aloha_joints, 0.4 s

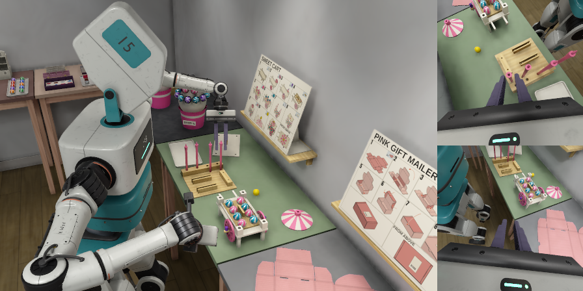R joints 116 84 -115 125 -55 63 -55, 346 -201 212, 3 65 -76, 100 -4 0, 20. L joints 74 96 -85 92 122 -79 -92, 347 463 122, 7 -50 -87, -99 -13 0, 26. Torso joints 373. Base. Camera 481 -1050 1054, -8 85 -52, 99 10 1
[1.283, 1.679, -1.475, 1.614, 2.128, -1.372, -1.609, 0.21, 2.024, 1.467, -2.002, 2.188, -0.967, 1.104, -0.954, 0.16, 0.373, 0.000, 0.000, 0.000]

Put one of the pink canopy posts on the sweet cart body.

[1.268, 1.674, -1.490, 1.628, 2.128, -1.335, -1.608, 0.00, 2.024, 1.467, -2.002, 2.188, -0.967, 1.104, -0.954, 0.16, 0.373, 0.000, 0.000, 0.000]
